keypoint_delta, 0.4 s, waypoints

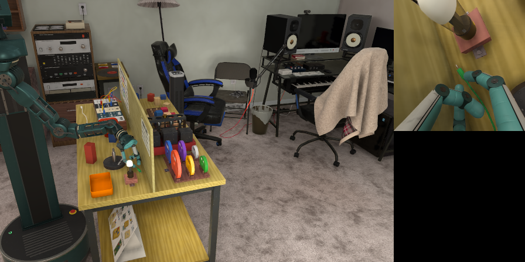R -290 930 1459, 43 82 -36, -63 57 53, 27, tips 0 29 104, 16 9 152, -16 9 152. Base. Camera 1792, 1 45 89, 100 -3 0

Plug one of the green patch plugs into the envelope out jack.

R504503498504498497498503501t500501503i503501500m499501500 B500500500
